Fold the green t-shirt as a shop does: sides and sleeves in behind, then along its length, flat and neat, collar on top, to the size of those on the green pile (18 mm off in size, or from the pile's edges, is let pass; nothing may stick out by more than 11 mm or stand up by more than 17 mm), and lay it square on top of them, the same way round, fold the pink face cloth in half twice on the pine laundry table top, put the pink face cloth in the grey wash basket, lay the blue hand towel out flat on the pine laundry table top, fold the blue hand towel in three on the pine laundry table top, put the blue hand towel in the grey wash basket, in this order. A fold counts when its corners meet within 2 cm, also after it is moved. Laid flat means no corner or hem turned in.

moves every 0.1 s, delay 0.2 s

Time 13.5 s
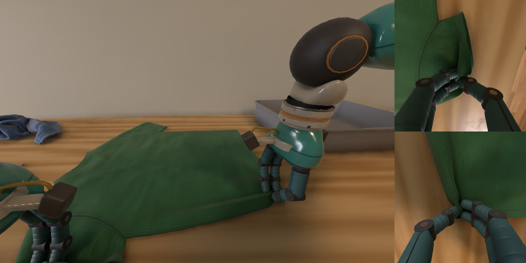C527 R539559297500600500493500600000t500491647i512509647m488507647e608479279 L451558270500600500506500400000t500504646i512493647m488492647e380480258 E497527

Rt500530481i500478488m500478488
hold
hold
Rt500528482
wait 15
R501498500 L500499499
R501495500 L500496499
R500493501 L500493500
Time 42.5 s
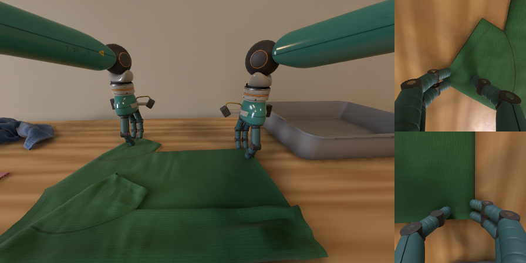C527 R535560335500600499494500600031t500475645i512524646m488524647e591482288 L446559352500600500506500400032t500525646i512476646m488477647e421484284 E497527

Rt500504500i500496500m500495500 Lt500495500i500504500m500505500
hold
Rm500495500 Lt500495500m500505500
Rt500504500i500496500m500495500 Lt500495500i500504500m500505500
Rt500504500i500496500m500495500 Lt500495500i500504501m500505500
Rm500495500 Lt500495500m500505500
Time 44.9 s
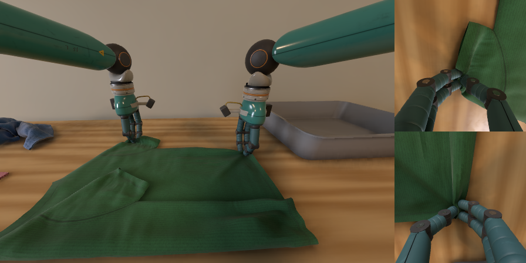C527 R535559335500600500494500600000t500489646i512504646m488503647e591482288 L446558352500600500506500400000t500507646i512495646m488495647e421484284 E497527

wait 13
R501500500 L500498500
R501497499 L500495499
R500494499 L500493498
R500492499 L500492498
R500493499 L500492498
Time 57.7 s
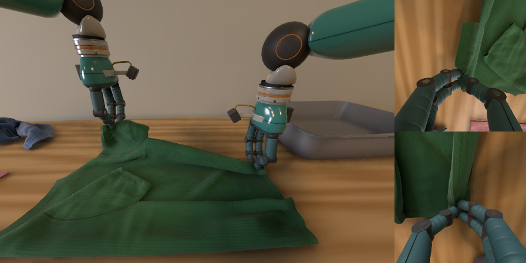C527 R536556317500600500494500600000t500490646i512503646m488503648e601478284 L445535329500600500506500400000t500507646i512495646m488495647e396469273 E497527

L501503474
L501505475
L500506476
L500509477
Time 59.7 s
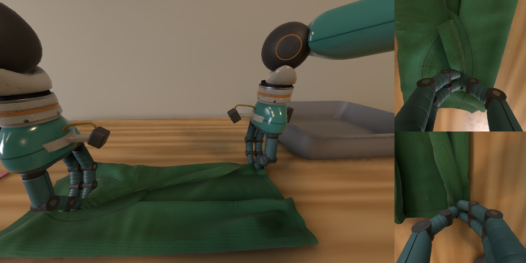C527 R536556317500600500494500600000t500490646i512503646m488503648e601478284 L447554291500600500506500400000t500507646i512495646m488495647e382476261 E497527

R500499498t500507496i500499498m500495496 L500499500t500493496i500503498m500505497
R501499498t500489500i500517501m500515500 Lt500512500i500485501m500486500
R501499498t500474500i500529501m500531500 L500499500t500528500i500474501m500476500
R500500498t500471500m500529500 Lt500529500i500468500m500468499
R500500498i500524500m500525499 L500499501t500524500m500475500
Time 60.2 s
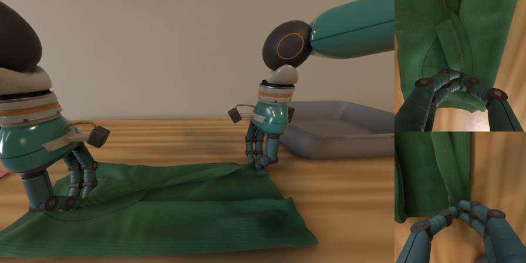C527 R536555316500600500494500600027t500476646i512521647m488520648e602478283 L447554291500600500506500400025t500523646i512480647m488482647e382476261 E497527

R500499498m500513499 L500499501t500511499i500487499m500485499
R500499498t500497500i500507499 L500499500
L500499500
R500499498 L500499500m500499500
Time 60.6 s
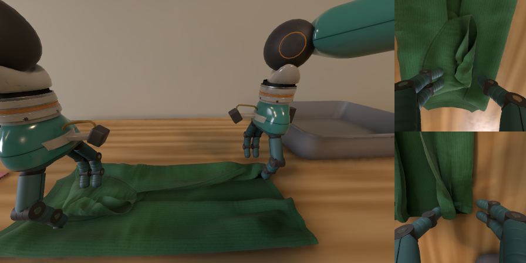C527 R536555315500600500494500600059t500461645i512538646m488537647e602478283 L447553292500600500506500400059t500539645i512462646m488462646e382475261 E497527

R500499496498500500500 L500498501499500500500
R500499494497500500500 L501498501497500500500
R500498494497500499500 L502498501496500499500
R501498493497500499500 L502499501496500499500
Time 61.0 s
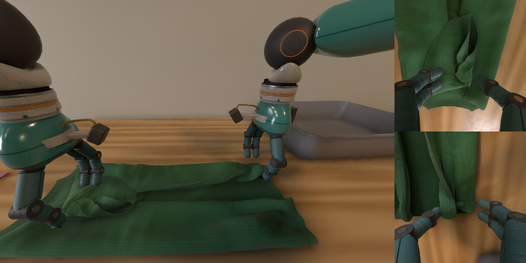C527 R536555313500600498494502600060t500461645i512538646m488538647e602478283 L447553292500600498506498400060t500539645i512462646m488462646e383475261 E497527

R500498493497500500500 L501499501496500500500
R501499493497500500500 L501498501496500500500
R501499494497500500500 L501498502497500500500
R500498493497500500500 L501499501497500500500
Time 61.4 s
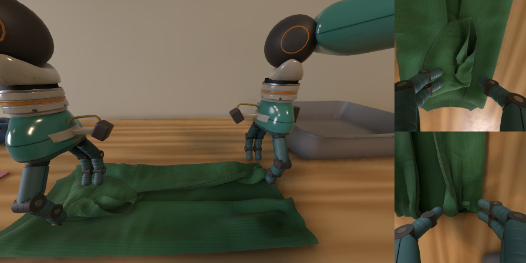C527 R537554310500600494494506600060t500461645i512538646m488538647e602478283 L448552292501600491506491401060t500539645i512462646m488462646e384475263 E497527

R500498493497500500500 L501499501496500500500
R500499494497500500500 L501498501496500500500
R501499494497500500500 L501498502496500500500
R501498494497500500500 L501499502496500500500
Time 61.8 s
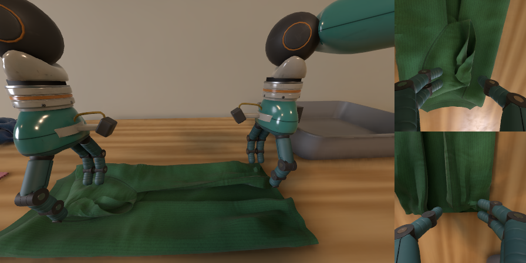C527 R537553307500599488494512599060t500461645i512538646m488538647e603478283 L448551292501599485506485401060t500539645i512462646m488462646e386475264 E497527

R500499496
hold
hold
hold
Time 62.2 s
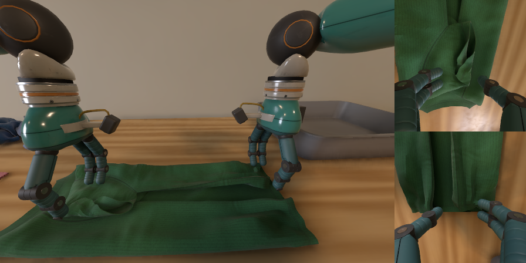C527 R537553306500599486494514599060t500461645i512538646m488538647e603478283 L449551293501598482506482402060t500539645i512462646m488462646e387476265 E497527

R500499500 L501501497
R500499499 L501502495499500500500
R500498499501500500500 L501502494498500500500
R500497499 L502502494498500500500
R500496498502500500500e502494500 L502503495
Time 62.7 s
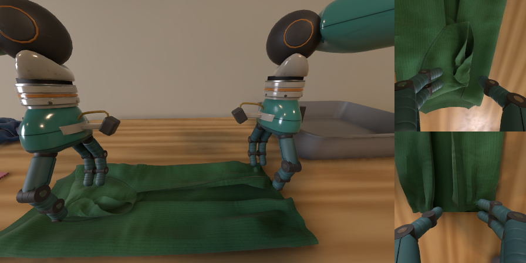C527 R537552305501599487494513599060t500461645i512538646m488538647e603477283 L449552291501598482506482402060t500539645i512462646m488462646e387476265 E497527

R500496497e502493500 L501503495499500499500
R500496497502500500500 L501502493
R500495497502500500500 L501500491499500500500
R500495497502500500500 L500500490
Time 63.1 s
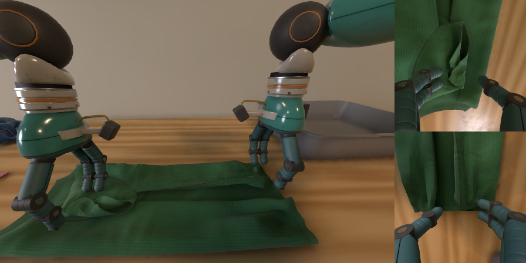C527 R537551304501599489494511599060t500461645i512538646m488538647e604475282 L450552289501598480506480402060t500539645i512462646m488462646e386477265 E497527

R500495497503500500500 L500500491
R499495497503500500500 L500501492
R499495497502500500500 L500501491
R500495497502500500500 L501500491
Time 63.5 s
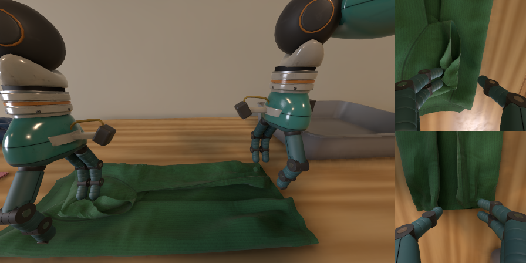C527 R537548303500600494494506600060t500461645i512538646m488538647e605473282 L450553284501598479506479402060t500539645i512462646m488462646e385477264 E497527

R499495497503500500500 L501500491
R499495498503500500500 L501501491
R499495498502500500500 L500501491
R499496498502500500500 L500500491
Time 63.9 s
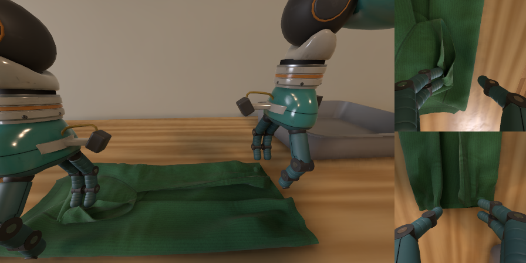C527 R537546302500600497494503600060t500461645i512538646m488538647e606472281 L450553281501598479506479402060t500539645i512462646m488462646e384477263 E497527

R498496498 L500500491
R498496498501500500500 L501501491
R497496498 L501501491e499497499
R496497498 L500501491
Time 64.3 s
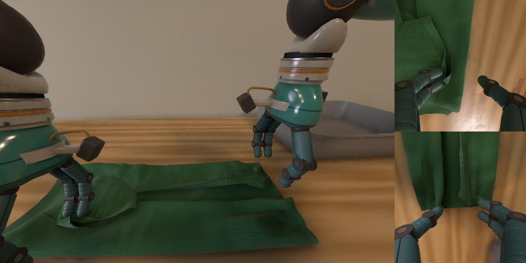C527 R536544301500600500494500600060t500461645i512538646m488538647e607471281 L450553277501598479506479402060t500539645i512462646m488462646e383477261 E497527

R495497498 L500500491
R494497498 L501501491
R493496498 L501500491
R492496498 L500500491
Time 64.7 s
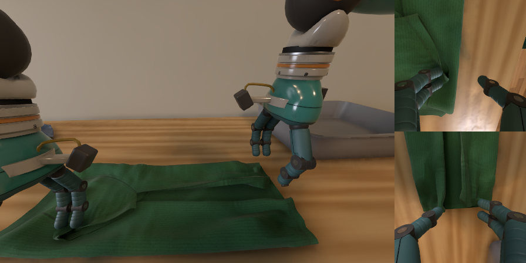C527 R534543300500600500494500600060t500461645i512538646m488538647e605471282 L451553273501598479506479402060t500539645i512462646m488462646e382477261 E497527

R492496499 L500500492
R491497499 L500495492
R490497498 L500489494
R490497498 L500484497502500500500
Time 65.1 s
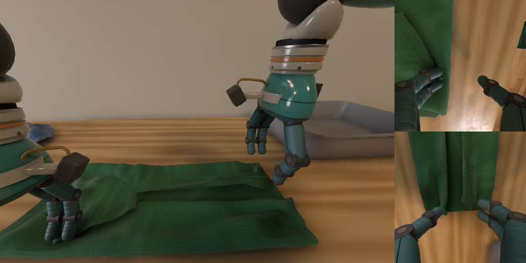C527 R531541300500600500494500600060t500461645i512538646m488538647e602471284 L451553269501598479506479402060t500539645i512462646m488462646e381476260 E497527

R490497499 L500483500504500500500
R489497499 L499483503505500500500
R489498499 L499484507506500501500
R490498499 L498486511506500501500
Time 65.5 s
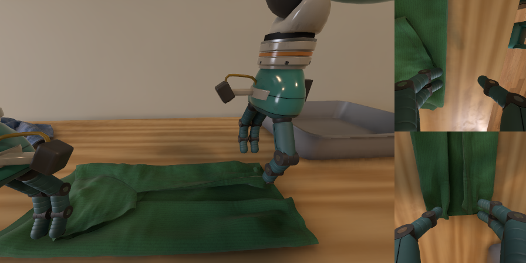C527 R526540299501600500494500600060t500461645i512538646m488538647e598471286 L451546268501599483506483402060t500539645i512462646m488462646e380472258 E497527

R492498499 L498488516506500500500
R493499499 L497491521507500500500
R494499499 L496493524507500500500
R496499500 L497496523505500501500
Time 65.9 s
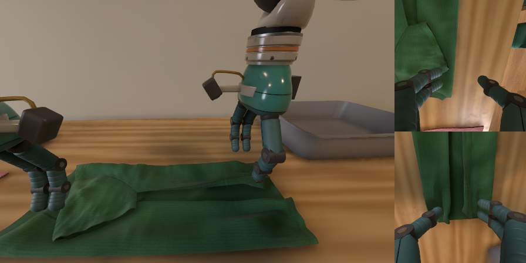C527 R522539299500600500494500600060t500461645i512538646m488538647e595471288 L450540274501600493506493400060t500539645i512462646m488462646e379468258 E497527

R497499500 L498498518503500501500
R498500500 L499499510502500500500
hold
hold
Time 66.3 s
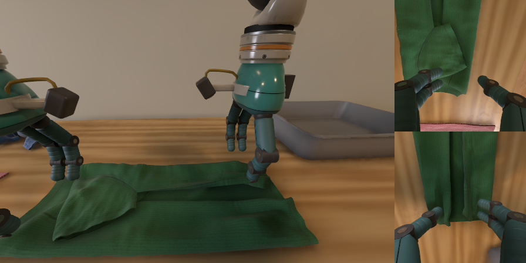C527 R520539298500600500494500600060t500461645i512538646m488538647e594471288 L448539283500600499506499400060t500539645i512462646m488462646e380468258 E497527

hold
B499500500
B490502500
B476504499
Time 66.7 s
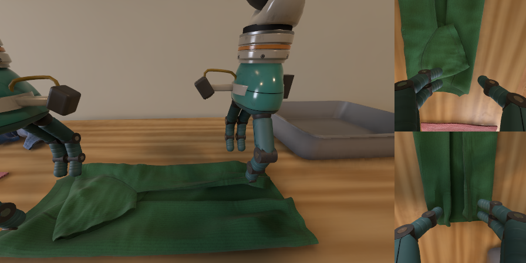C527 R520539298500600500494500600060t500461645i512538646m488538647e594471288 L448539283500600500506500400060t500539645i512462646m488462646e380468258 E497527

B462506499
B454507499
B456507499
B467505499
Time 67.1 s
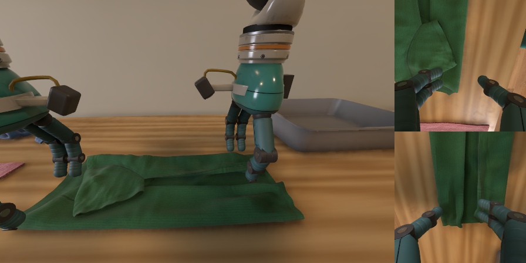C527 R520539298500600500494500600060t500461645i512538646m488538647e594471288 L448539283500600500506500400060t500539645i512462646m488462646e380468258 E497527

L500502504 B483503500
hold
hold
hold
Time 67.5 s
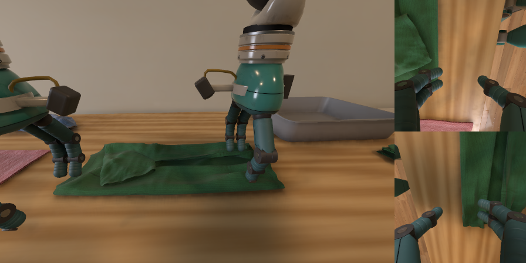C526 R520539298500600501494500600060t500461645i512538646m488538647e594471289 L448539284500600500506500400060t500539645i512462646m488462646e380468259 E497527

hold
hold
hold
hold
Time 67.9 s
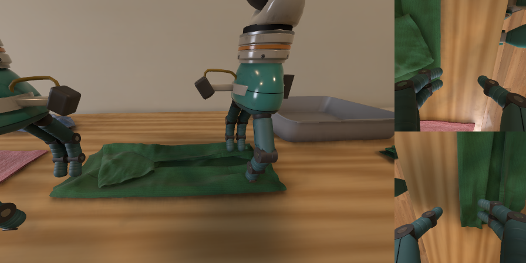C527 R520539298500600500494500600060t500461645i512538646m488538647e594471288 L448539284500600500506500400060t500539645i512462646m488462646e380468258 E497527

R500500503t500494500i500506500m500506500 L501500504t500506500i500494500m500494500
R499500506t500486500i500515500m500514500 L502500507t500514500i500486500m500486500
R498500509t500479500i500522500m500522500 L503500512t500522500i500478500m500478500
R498500512t500474500i500527500m500527500 L504500516t500527500i500476500m500475500
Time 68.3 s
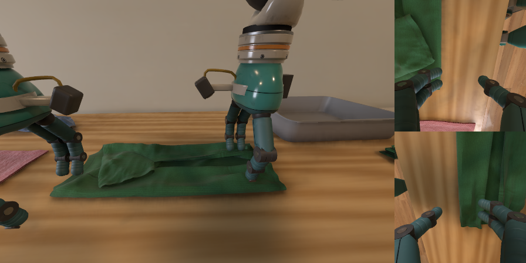C527 R520539300500600500494500600069t500456646i512542646m488542647e593471288 L449539285500600500506500400069t500544645i512457647m488457647e380468259 E497527

R498500515t500476500i500524500m500525500 L505500519t500525500i500480501m500480501
R497501517t500483499m500516499 L505501522t500515500
R497502517t500493500 L505501523i500490500m500491500
R497502517t500497500i500502500 L506501523t500502500m500495499
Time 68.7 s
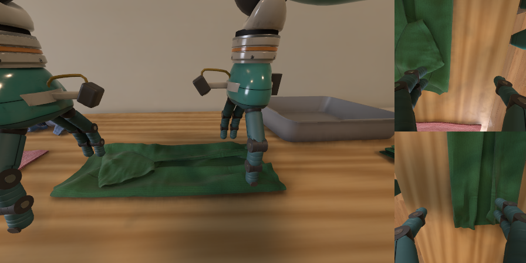C527 R519539307501600500494500600126t500426646i512573647m488573647e591472289 L451539294500600500506500400126t500574646i512431648m488430648e384469263 E497527

R497502516t500499500 L506502521
R497503515 L505502520
R498503514 L504502519
R498504513 L504503518
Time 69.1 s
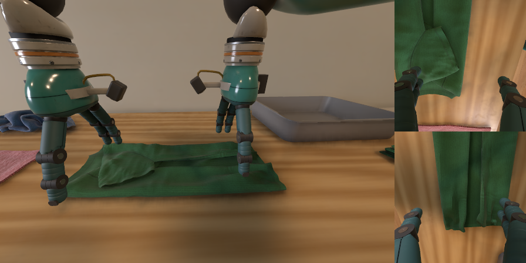C527 R518540313500600500494500600126t500425646i512574647m488574647e588473290 L453540303500600499506499400126t500575646i512426647m488426647e389471267 E497527

R498504511 L504503517
R499504509 L503503515
R499505507 L502503514
R499506506 L503504513
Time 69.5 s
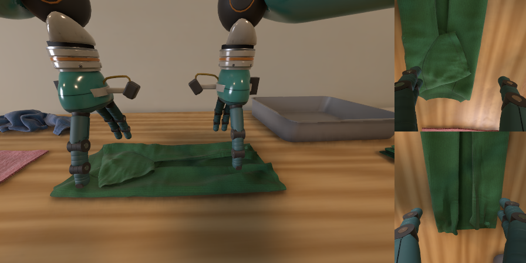C527 R517542318500600500494500600126t500425646i512574647m488574646e586474291 L455541310500600499506499400126t500576646i512426647m488426647e393472271 E497527

R499508506 L502504511
R499510505 L502505510
R499513504 L501509509
R499514504 L501514508
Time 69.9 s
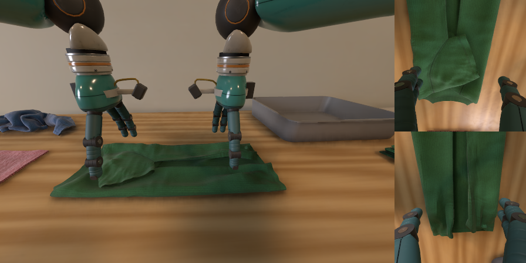C527 R516545321501600500494500600126t500425646i512574647m488574646e584476291 L456543315500600499506499400126t500576646i512426647m488426647e396474273 E497527

R499516503 L501517507
R499516503 L501519506
R500514502e498504500 L500518504
R500512501 L500515503
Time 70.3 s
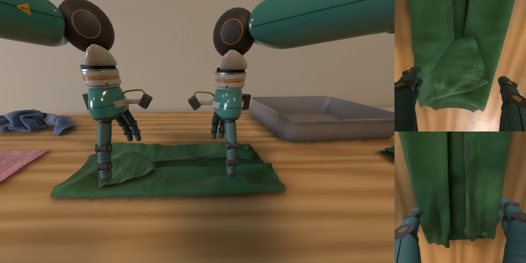C527 R516552322500600500494500600126t500425646i512574647m488574646e583480291 L456550318500600499506499400126t500576646i512426647m488426647e398478274 E497527

R500509500 L500511502
R500507500 L500508501
hold
R500501500 L500501500
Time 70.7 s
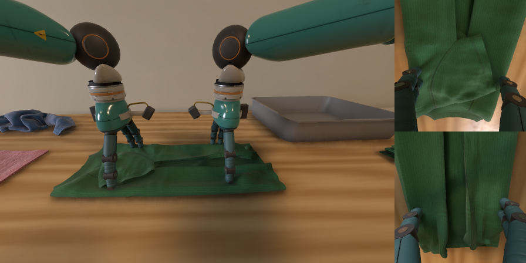C527 R516556322500600500494500600126t500425646i512574647m488574646e582481291 L456555319500600499506500400126t500576646i512426647m488426647e399481274 E497527

hold
hold
R500501500 L500502500501500500500
R500503500 L500503500
R500504500 L500504500
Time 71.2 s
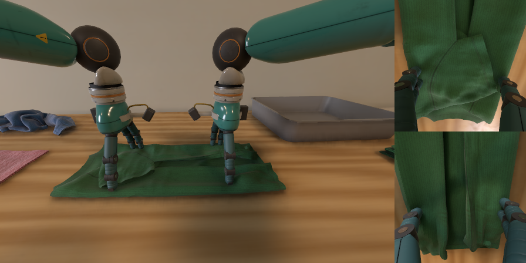C527 R516557322500600500494500600126t500425646i512574647m488574646e582482291 L456556320500600501506501400126t500576646i512425647m488426647e399481274 E497527

R500504499 L500504500501500500500
R500503499501500501500 L500504500
R500503499 L500504499
Li500501499
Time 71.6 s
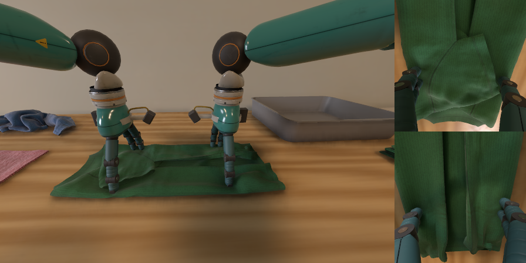C527 R516558322500600501494499600126t500425646i512574647m488574646e582482291 L456557320500600502506502400126t500576646i512425647m488426647e399482274 E497527

hold
L500501500500500500500t500499500
Li500501500
R500501500t500501500 L500501500
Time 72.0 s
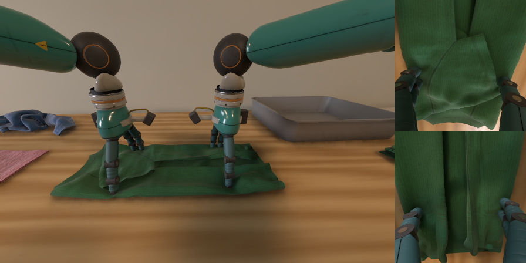C527 R516559322500600501494499600126t500425646i512574647m488574646e583483291 L456558320500600502507502400126t500576645i512425646m488426646e399482274 E497527

Lt500499500
R500502500 L500502500i500502501
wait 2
R500502501 Li500502502
Lt500498501
Lm500501501
hold
Li500503501
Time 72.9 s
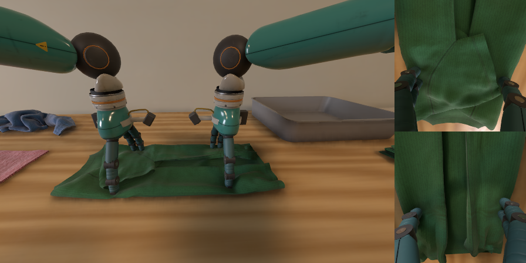C527 R516559322500600501494499600126t500424645i512574646m488574646e582483291 L456558320500600502507502400126t500575645i512425647m488426647e399482274 E497527

Rm500500501
hold
Lm500501500
R500502500t500502501i500499500
Rm500499500
Lt500498501m500501500
Rm500499500 Li500503500
Rt500502501
Ri500500501m500498500
R501502501500499500500 L501502499500499500500
R501502502500498500500 L501502497500498500500i500502501
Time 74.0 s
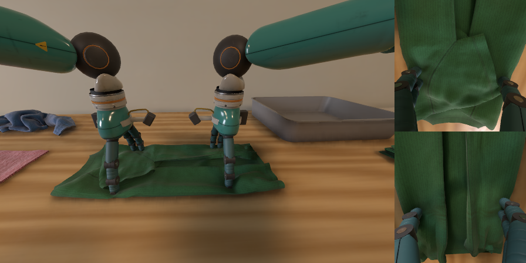C527 R516559322500600500494500600126t500425645i512574646m488574647e582483291 L456558320500600502507502400126t500575645i512427646m488426647e399482274 E497527

R502502504501496499500 L502502495500496500500
R504502506501494499500 L504502493500494500500i500501501
R505502506500494500500i500499500 L505502492500494500500
R504502507500494500500i500499500 L505502492500494500500
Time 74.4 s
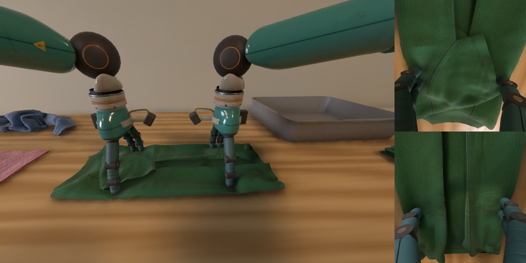C527 R516559323500600501489499599126t500424645i512574647m488573646e582483291 L457558318500600502511502401126t500574646i512427646m488426647e399482274 E497527

R504502507501493500500 L505502492500493500500
R504501507501493500500t500503501m500501500 L505502492500493500500e501498501
R504502507500494500500 L505502492500493501500
R503502507500494500500i500500499 L505502492500493501500i500502501
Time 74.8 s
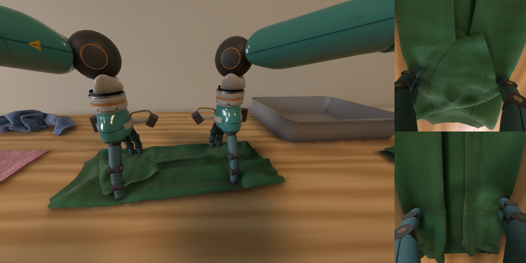C527 R518559325500600500479499598126t500424645i512573647m488573647e582483291 L459558315500600502520502402126t500574646i512426646m488426646e399482274 E497527

R502501505501494500500 L504502493500495500500t500499500
R502501504501496500500 L503502495500496500500t500501500
Rt500503502i500501500
Lt500501500
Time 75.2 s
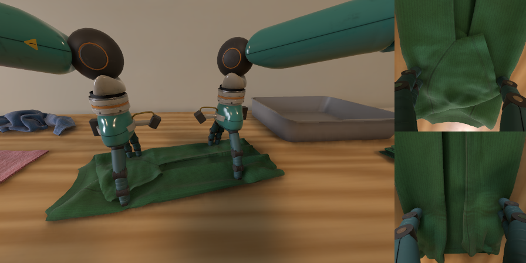C527 R518559328499600500471500596126t500425645i512573646m488574646e582483291 L461558312499600502529502404126t500574646i512426647m488426646e399482274 E497527

hold
Rt500503501
R501502501501499500500
L501502498500499500500t500499500
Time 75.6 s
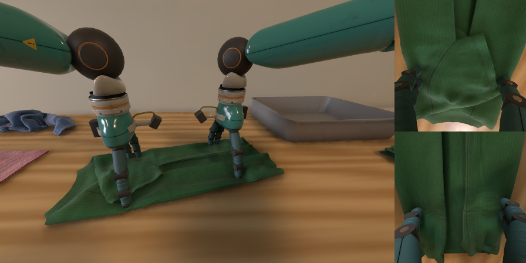C527 R518559328499600500471500596126t500425646i512574646m488574646e582483291 L461558312499600502530503405126t500575646i512426647m488426646e399482274 E497527

R502502503501497500500 L502502497500498500500m500500501
R503502505501495500500 L504502494500495500500
R503502507501493500500 L506502492500493500500
R503501508501492500500 L508502490500492500500m500501500
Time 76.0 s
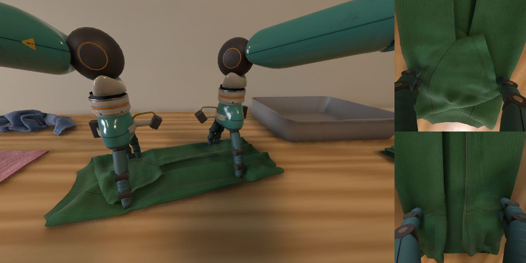C527 R519559329499600500466500594126t500425646i512574646m488574646e582483291 L462558310499600502534503406126t500575646i512426647m488425647e399482274 E497527

R503501508501491500500t500503501 L509502490499491500500
R502502508501491500500 L509502490499491500500m500501500
R502501508501491500500 L509502490500491500500m500501500
R502501508501491500500 L509502490500491500500
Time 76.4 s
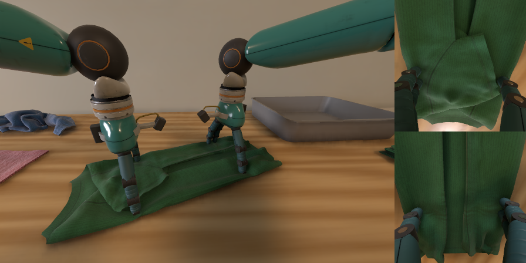C527 R520559332499600500454500589126t500425646i512574646m488574646e581483292 L466558306499600502546502411126t500575646i512426647m488425647e400483275 E497527

R501501508501491500500 L510502490500491500500m500502500
R501501508501491500500 L510502490500491500500t500501500
R501501508501491500500 L510502491500491500500
R501501508501491500500 L511502491500491500500
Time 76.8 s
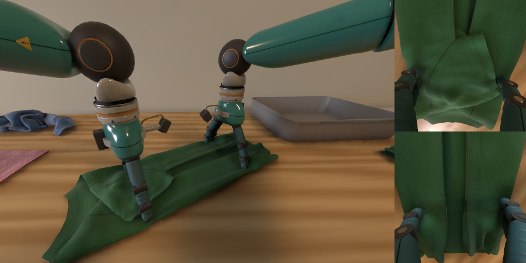C527 R520559335500600500444500583126t500425646i512574646m488574646e579483292 L470558303499600502556502417126t500575645i512426647m488426646e402485275 E497527

R500501508501491500500t500502500 L511502491499491501500
R500501507501491500500e496497501 L511502491499491501500t500499500
R500501507501491500500 L511502491500491500500m500501501
R500501507501491500500 L511502491500491500500
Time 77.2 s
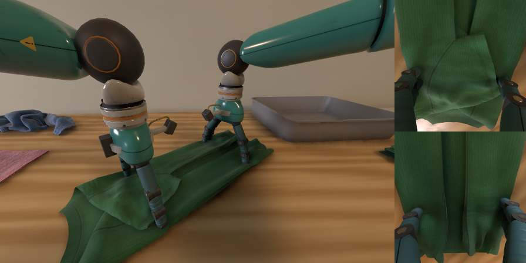C527 R520559337500600500434500575126t500425645i512574646m488574646e577482293 L474558299498600501566502425126t500576645i512426647m488426646e405486277 E497527

R499501506500491500500t500501501 L511502492500491500500
R499500506500491500500t500501501 L512502492500491500500m500501501
R499501506501491501500 L512502492500491500500
R498501505501491501500t500501501 L512502492500491500500
